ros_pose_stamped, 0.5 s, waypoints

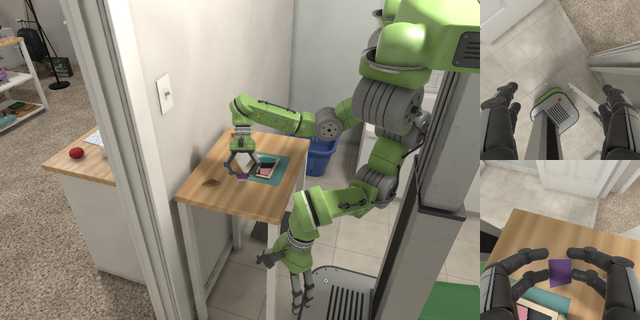R 483 39 904, -16 51 -84, 95 31 1, 23, tips 18 -22 129, 18 17 129, -18 23 131, -18 -23 131. L 237 422 926, 20 3 -98, 79 -60 14, 126, tips 18 74 147, 18 -74 147, -18 -74 147, -18 74 147. Base. Camera 130 934 1644, 31 -76 -57, -94 -35 -3
right_pose: {position: {x: 0.4829, y: 0.0390, z: 0.9043}, orientation: {x: -0.563, y: -0.778, z: -0.166, w: 0.224}}
right_gripper: {position: 0.0233}
right_thumb: {thumb_x: 0.0184, thumb_y: -0.0224, thumb_z: 0.1289}
right_index: {index_x: 0.0184, index_y: 0.0169, index_z: 0.1287}
right_middle: {middle_x: -0.0184, middle_y: 0.0234, middle_z: 0.1307}
right_ring: {ring_x: -0.0184, ring_y: -0.0232, ring_z: 0.1308}
left_pose: {position: {x: 0.2368, y: 0.4218, z: 0.9262}, orientation: {x: 0.889, y: 0.447, z: 0.097, w: 0.031}}
left_gripper: {position: 0.1261}
left_thumb: {thumb_x: 0.0184, thumb_y: 0.0740, thumb_z: 0.1466}
left_index: {index_x: 0.0184, index_y: -0.0741, index_z: 0.1465}
left_middle: {middle_x: -0.0184, middle_y: -0.0741, middle_z: 0.1465}
left_ring: {ring_x: -0.0184, ring_y: 0.0741, ring_z: 0.1465}
base: {forward: 0.0000, left: 0.0000, turn_left: 0.000}

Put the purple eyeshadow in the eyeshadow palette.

right_pose: {position: {x: 0.4653, y: -0.0407, z: 0.9032}, orientation: {x: -0.318, y: -0.907, z: -0.093, w: 0.261}}
right_gripper: {position: 0.0237}
right_thumb: {thumb_x: 0.0184, thumb_y: -0.0233, thumb_z: 0.1294}
right_index: {index_x: 0.0184, index_y: 0.0170, index_z: 0.1290}
right_middle: {middle_x: -0.0184, middle_y: 0.0173, middle_z: 0.1281}
right_ring: {ring_x: -0.0184, ring_y: -0.0176, ring_z: 0.1283}
left_pose: {position: {x: 0.2371, y: 0.4219, z: 0.9262}, orientation: {x: 0.889, y: 0.447, z: 0.097, w: 0.031}}
